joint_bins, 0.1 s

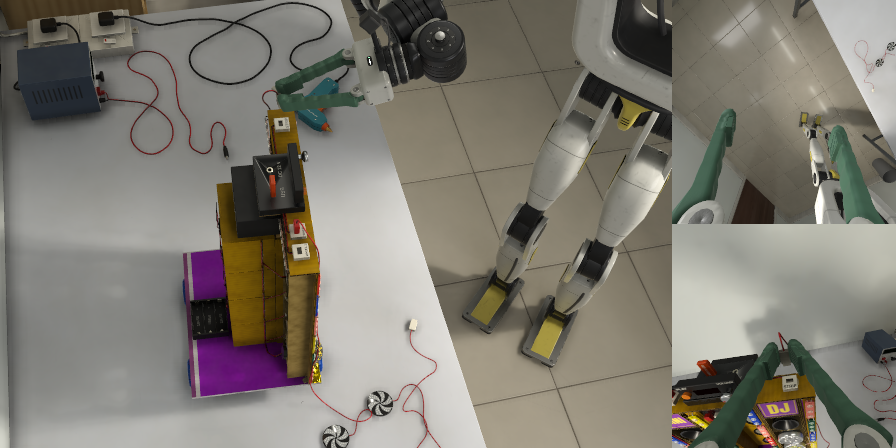R joints 60 37 -35 108 -41 -111 -79, 642 -457 576, 63 -72 -28, -75 -66 0, 12. L joints 141 2 146 36 -69 115 88, 567 478 788, 4 0 -100, 0 -100 0, 124. Torso joints 590. Camera 1373 30 1580, -48 -25 -84, -53 85 5

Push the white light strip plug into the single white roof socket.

128 128 128 128 128 128 128 0 128 128 128 128 128 128 128 255 128
